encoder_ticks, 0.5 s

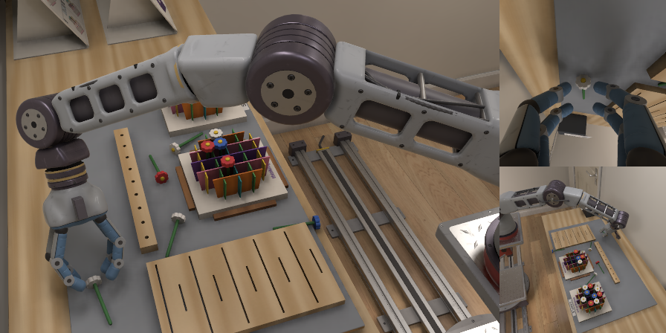R joints 28 67 49 29 82 130, 940 -220 53, -1 55 -84, -97 -20 -12, 32, tips 19 -24 147, 18 24 147, -18 24 147, -18 -24 147. Torso joints 438. Base. Camera 862 333 777, -23 -68 -70, -95 32 0
2366,2815,2603,2378,2986,3525,32,19,-24,147,18,24,147,-18,24,147,-18,-24,147,438,0,0,2048

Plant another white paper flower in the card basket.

2362,2824,2617,2382,2963,3519,29,19,-21,146,18,22,146,-18,22,147,-18,-22,147,438,0,0,2048
